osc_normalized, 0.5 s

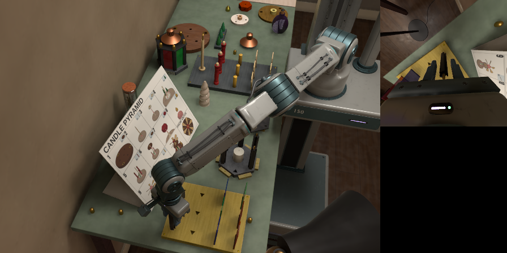R 636 -401 91, 0 0 -100, -50 -86 0, 35. Base. Camera 1154 -212 1145, -63 -16 -76, -24 97 0

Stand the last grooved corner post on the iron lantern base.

[0.003, -0.004, 0.014, 0.001, 0.006, 0.000, 1.00, 0.000, 0.000, 0.000]
